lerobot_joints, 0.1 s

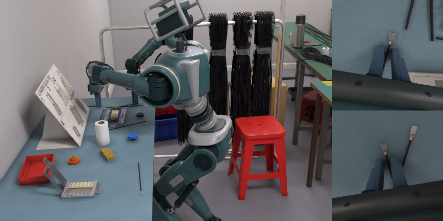R joints 105 44 -115 126 -89 72 -147, 353 -154 796, 0 0 -100, -72 69 0, 15. L joints 93 -9 -106 49 104 -80 73, 534 -72 794, 0 0 -100, -29 96 1, 15. Torso joints 264. Base. Camera -572 1654 1598, 35 -85 -39, -93 -37 -4
{"right_j1.pos": 105.5, "right_j2.pos": 43.9, "right_j3.pos": -114.7, "right_j4.pos": 125.6, "right_j5.pos": -88.8, "right_j6.pos": 72.4, "right_j7.pos": -147.0, "right_grip.pos": 13, "left_j1.pos": 93.4, "left_j2.pos": -9.0, "left_j3.pos": -106.5, "left_j4.pos": 48.9, "left_j5.pos": 103.9, "left_j6.pos": -79.8, "left_j7.pos": 72.8, "left_grip.pos": 13, "t1.pos": 264.4, "forward.pos": 0.0, "left.pos": 0.0, "turn_left.pos": 0.0}

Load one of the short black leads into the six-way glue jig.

{"right_j1.pos": 104.9, "right_j2.pos": 43.8, "right_j3.pos": -115.2, "right_j4.pos": 125.5, "right_j5.pos": -89.8, "right_j6.pos": 71.8, "right_j7.pos": -146.7, "right_grip.pos": 13, "left_j1.pos": 92.8, "left_j2.pos": -9.2, "left_j3.pos": -106.9, "left_j4.pos": 48.5, "left_j5.pos": 103.7, "left_j6.pos": -79.3, "left_j7.pos": 72.2, "left_grip.pos": 13, "t1.pos": 266.6, "forward.pos": -0.1, "left.pos": 0.0, "turn_left.pos": 0.0}
